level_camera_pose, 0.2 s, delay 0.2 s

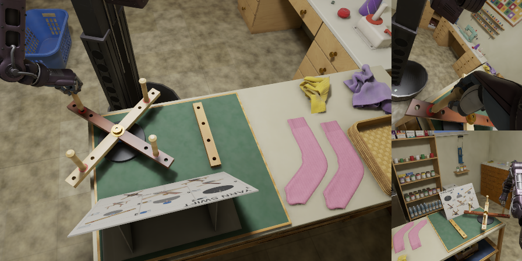R -368 642 517, 1 100 0, 80 -1 60, 8, tips 13 29 104, 20 53 105, 5 46 103, -9 36 47, -18 35 43. Base. Camera 1678, 4 86 51, 100 -4 0
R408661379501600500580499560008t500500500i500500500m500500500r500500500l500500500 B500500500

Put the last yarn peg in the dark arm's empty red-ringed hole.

R408665379501600500580499560000t502510497i499490497m500499499r500499500l501499501
